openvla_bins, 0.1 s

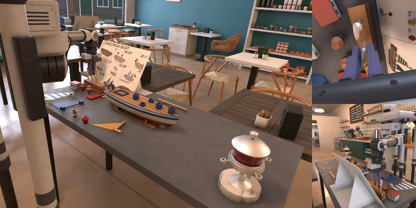R -386 -185 1350, -9 91 40, 65 -25 72, 12. Base. Camera 502, 8 -91 -40

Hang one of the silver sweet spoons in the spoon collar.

129 120 124 128 128 128 0 128 128 128
